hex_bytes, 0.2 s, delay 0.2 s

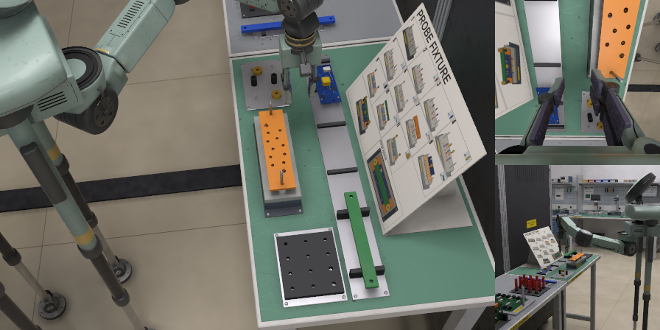R 60 982 922, 0 100 -4, -100 0 -10, 40. Camera 1918, -5 81 59, 100 6 0

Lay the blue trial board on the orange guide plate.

6216CE8D6805844807ABA
